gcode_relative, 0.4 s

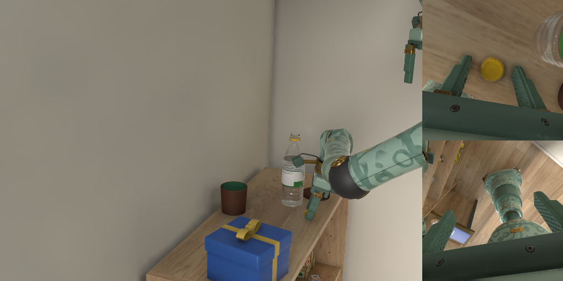R 409 47 1445, 0 0 -100, 0 -100 0, 110. L 523 296 1064, 15 23 -96, 84 -55 0, 58. Camera -639 1014 1663, 90 -33 -28, -34 -94 0

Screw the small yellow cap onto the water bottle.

T2 G91 G1 X-0.4 Y0.1 Z-0.5 A0.0 B0.0 C0.0 S17.8
